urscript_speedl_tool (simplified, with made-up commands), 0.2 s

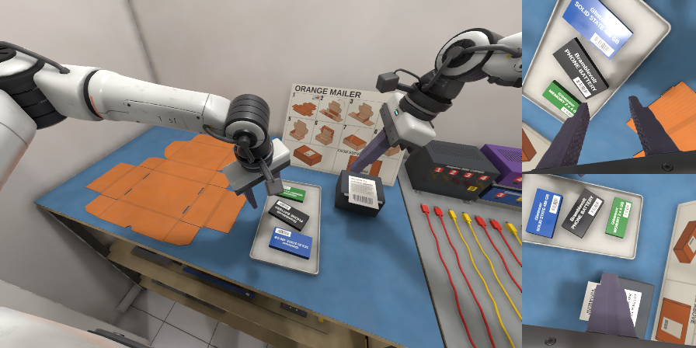R 240 303 366, -26 95 17, 24 -11 96, 0. L 8 377 333, 11 95 28, -85 23 -48, 56. Base. Camera 1333, 0 67 75, 100 0 0

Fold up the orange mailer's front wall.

right: speedl(in_tool([0.000, 0.000, 0.000, 0.00, 0.00, 0.00]), a=5)
right: rq_move(255)
left: speedl(in_tool([0.000, 0.000, 0.000, 0.00, 0.00, 0.00]), a=5)
left: rq_move(143)
set_base([0.000, 0.000, 0.63])
